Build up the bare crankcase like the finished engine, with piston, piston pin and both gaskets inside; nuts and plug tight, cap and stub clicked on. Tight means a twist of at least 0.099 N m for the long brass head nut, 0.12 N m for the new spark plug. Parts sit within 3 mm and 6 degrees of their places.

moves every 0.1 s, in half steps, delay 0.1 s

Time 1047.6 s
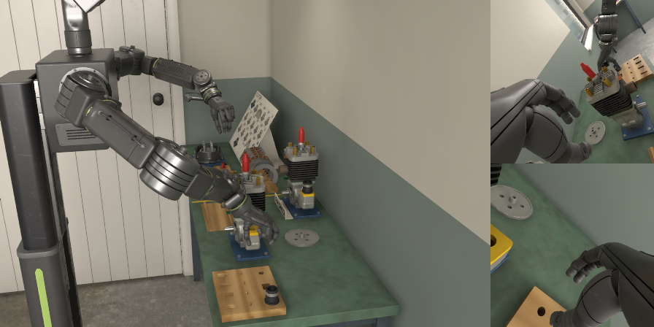C520 R508667551500600501598500518046t512510604i520569605m505569605r491534555l482533550e458588484 L479616658517595474449531580032t513483604i520438605m505439605r491466556l482467550e394565713

R517532384
R517530387
R515530391
R514526404499500501500
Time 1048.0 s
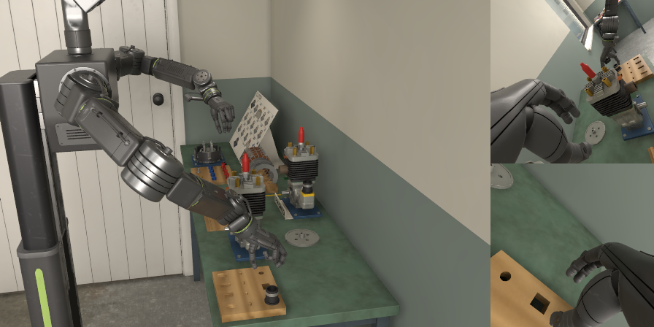C520 R512673531500600501598499519046t512510604i520569605m505569605r491534555l482533550e452585477 L479616658517595474449531580032t513483604i520438605m505439605r491466556l482467550e394565713

R511520421
R507512450
hold
hold
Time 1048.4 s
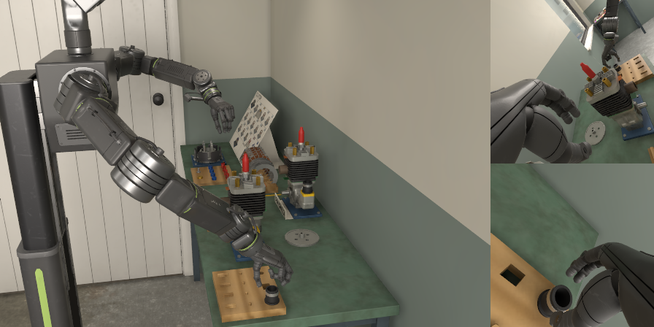C520 R513676521500600500598500519046t512510604i520569605m505569605r491534555l482533550e450584475 L479616658517595474449531580032t513483604i520438605m505439605r491466556l482467550e394565713

hold
R500510500
R500522500
R500536500
R499542501
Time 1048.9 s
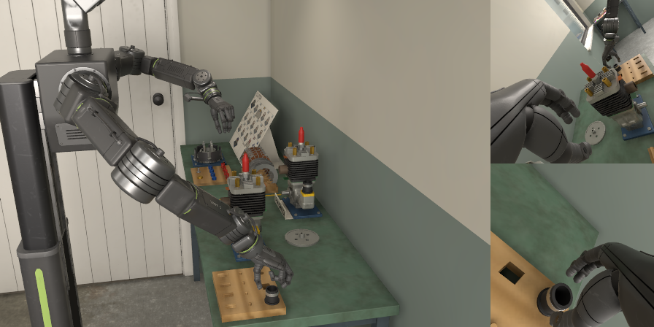C520 R514678521500600500598500519046t512510604i520569605m505569605r491534555l482533550e450586476 L479616658517595474449531580032t513483604i520438605m505439605r491466556l482467550e394565713

R499536499
R497528500e509516514
R499516499
R497510500
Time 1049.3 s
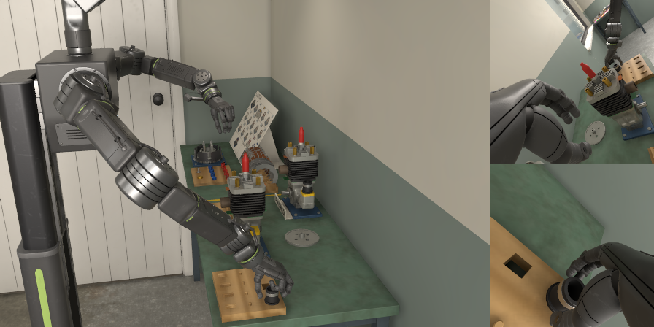C520 R514684521500600500598500519046t512510604i520569605m505569605r491534555l482533550e451589478 L479616658517595474449531580032t513483604i520438605m505439605r491466556l482467550e394565713

hold
hold
hold
Rt500503500i500497500m500497500
Rt500505500i500495500m500495500
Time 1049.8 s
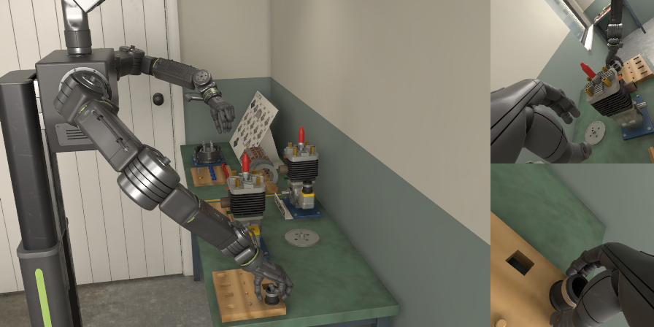C520 R514685521500600500598500519045t512511604i520568605m505568605r491534555l482533550e451589478 L479616658517595474449531580032t513483604i520438605m505439605r491466556l482467550e394565713

Rt500505500i500495500m500495500
Rt500505500i500495500m500495500
Rt500504500i500495500m500495500
Rt500504500i500495500m500495500
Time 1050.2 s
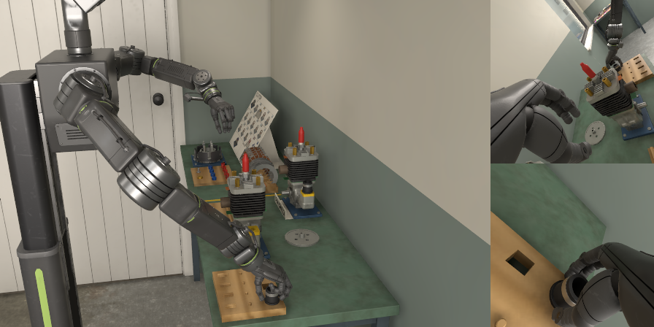C520 R514685521500600500598500519033t512516605i520562605m505562605r491534555l482533550e451589478 L479616658517595474449531580032t513483604i520438605m505439605r491466556l482467550e394565713

Rt500504500i500495500m500495500
Rt500504500i500495500m500495500
Rt500499500i500497500m500500499
Rt500505499m500497499
Rt501512498i499496499m500495498r500500497l500501498
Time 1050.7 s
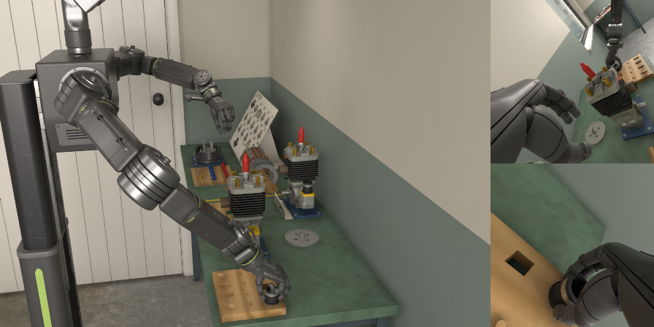C520 R514685521500600500598500519029t512518605i520558606m505560605r491534555l482533550e451589478 L479616658517595474449531580032t513483604i520438605m505439605r491466556l482467550e394565713

Rt501516496i499493498m500492498l501500498
R497498500
R499492499t501515496i499492498m499490497r500500498l501500498
R499484499t501512497i499493498r500500498
